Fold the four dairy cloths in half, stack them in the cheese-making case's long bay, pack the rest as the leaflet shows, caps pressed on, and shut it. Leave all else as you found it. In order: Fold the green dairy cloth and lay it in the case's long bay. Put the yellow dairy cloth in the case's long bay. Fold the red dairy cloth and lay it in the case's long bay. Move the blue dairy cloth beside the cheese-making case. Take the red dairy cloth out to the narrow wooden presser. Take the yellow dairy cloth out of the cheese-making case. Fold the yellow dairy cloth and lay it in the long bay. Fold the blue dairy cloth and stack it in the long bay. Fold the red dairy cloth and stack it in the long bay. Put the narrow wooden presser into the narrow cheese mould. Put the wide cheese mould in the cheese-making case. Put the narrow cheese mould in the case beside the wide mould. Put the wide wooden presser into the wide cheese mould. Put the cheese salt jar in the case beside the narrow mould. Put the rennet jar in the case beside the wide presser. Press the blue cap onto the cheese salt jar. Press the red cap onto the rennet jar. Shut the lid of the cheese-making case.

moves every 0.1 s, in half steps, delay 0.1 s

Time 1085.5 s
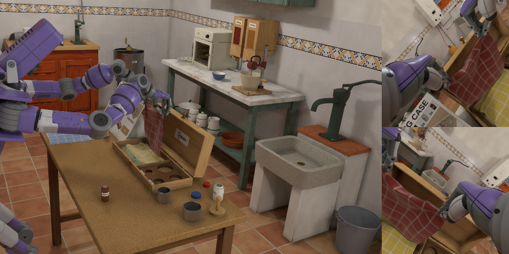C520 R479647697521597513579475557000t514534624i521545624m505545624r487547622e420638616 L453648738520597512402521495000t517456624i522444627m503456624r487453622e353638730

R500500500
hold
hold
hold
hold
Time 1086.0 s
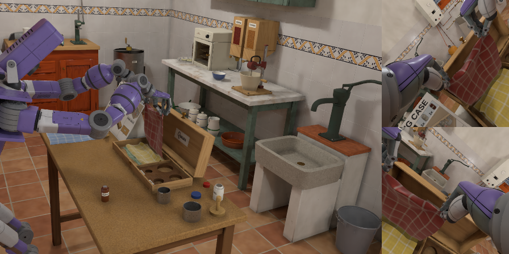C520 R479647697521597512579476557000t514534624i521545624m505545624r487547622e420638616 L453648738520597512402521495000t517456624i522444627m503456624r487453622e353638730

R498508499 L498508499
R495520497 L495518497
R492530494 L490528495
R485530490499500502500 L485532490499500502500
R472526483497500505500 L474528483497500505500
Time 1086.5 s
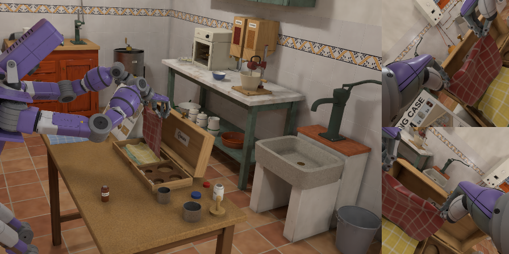C520 R477652696521597512579476557000t514534624i521545624m505545624r487547622e419641614 L451652737520597512402521495000t517456624i522444627m503456624r487453622e351641731

R464522477498500507500 L464522477497500505500
R460520477496500507500 L460516477495500506500
R460518478496500507500 L460518477496502507500
R465524479495500506500 L462526478496502507500
R469532480495500506500e501518475 L467532481496500507500
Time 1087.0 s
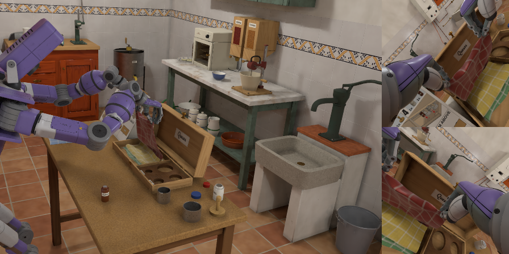C520 R467658691515598510580482557000t514534624i521545624m505545624r487547622e420648608 L442658731515598509401516495000t517456624i522444627m503456624r487453622e345648734

R469536480496500507500 L470536482496500507500
R470538482496500507500 L472536481496500507500
R472538483495500506500 L472536483495500506500
R472540483495500506500 L472538483495500506500
R472538483498500507500 L472538483495500506500
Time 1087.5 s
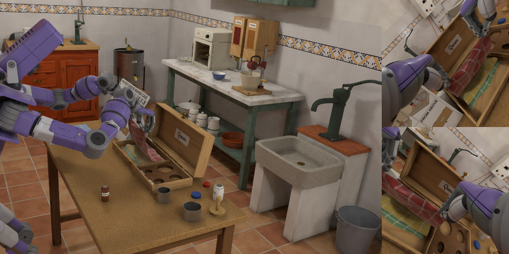C520 R459667686510599506581488558000t514534624i521545624m505545624r487547622e419654602 L434668726510599506401510494000t517456624i522444627m503456624r487453622e340654736

R472538481498500507500 L472538481496500507500e475516507
R472536483495500506500 L472538481
R472536483495500506500 L472536483497500505500
R475534485497500505500 L475534485495500506500
R479530485497500505500 L478528488497500505500
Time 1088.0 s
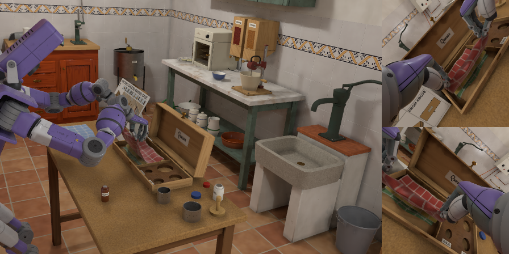C520 R451677681505600503581494558000t514534623i521545624m505545624r487547622e417660597 L426677722505600503400505494000t517456624i522444627m503456624r487453622e333660737

R485522490 L483522491499500504500
R490514495499500502500 L490514495
R495506497 L497506497499502502500
hold
hold
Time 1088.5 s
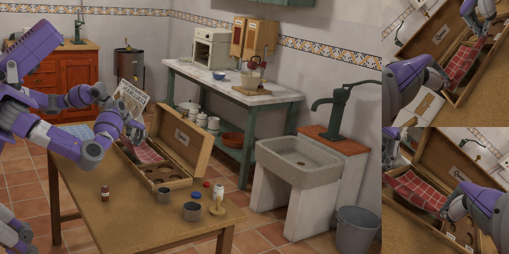C520 R448682679503600502582496558000t514534623i521545624m505545624r487547622e415663595 L423682720502600502400502494000t517456624i522444627m503456624r487453622e330662737

hold
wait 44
R507506504 L506506505501500498500
R515512510501500498500 L514512511
R524518516503500495500 L525520513503500495500
R530522518504500493500 L532522518504500493500
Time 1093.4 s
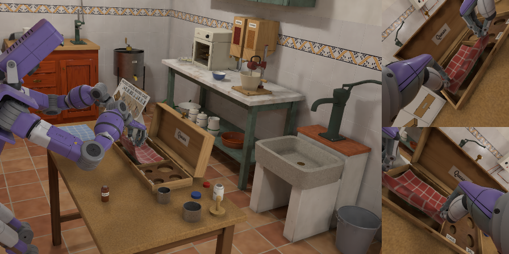C520 R451683680504600503582495558000t514534623i521545624m505545624r487547622e415663595 L425683721504600502400504494000t517456624i522444627m503456624r487453622e331663737

R533526521505500490500 L533526521505500490500
R536528523507500488500 L536530523507498488500
R536530523509500487500 L536532523509498487500
R537528520509500487500 L535530521507498488500
R538530522507502489500e495506510 L536530523507494488500
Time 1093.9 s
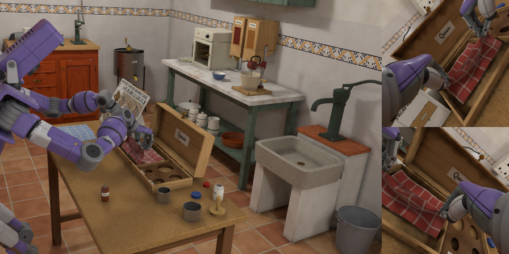C520 R460690686514599508580484557000t514534623i521545624m505545624r487547622e414666598 L434691727513599508401513494000t517456624i522444627m503456624r487453622e333665734

R535530521507502489500 L535530521504490486500
R535528521507502489500 L535530521504486486500
R535528521507504489500 L535528521503486489500
R531522520506504492500 L531522520502486491500
R525518515505504494500 L525518515500486492500
